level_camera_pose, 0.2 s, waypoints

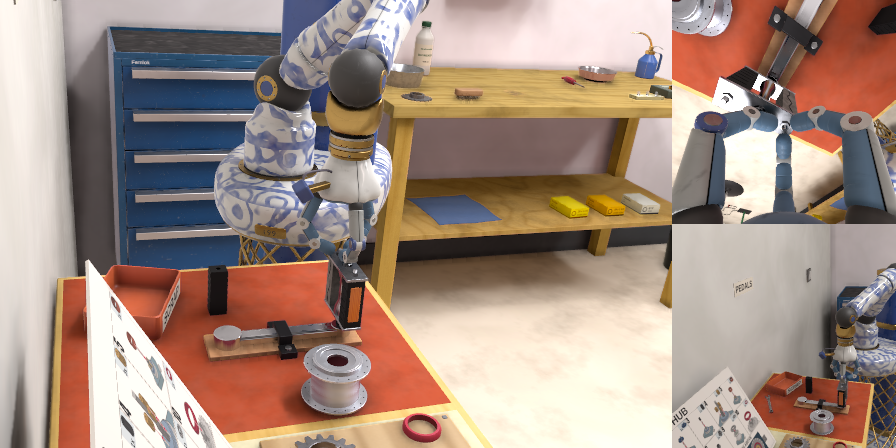R 44 439 925, 0 100 -2, -32 2 95, 17, tips 0 -16 132, 14 8 133, -15 8 132. Base. Camera 555, 3 39 92, 100 -9 0
R511610481500600498468502595017t500500500i500500500m500500500 B500500500

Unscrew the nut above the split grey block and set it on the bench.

R511610481500600499468501595008t500504501i496498501m504498501
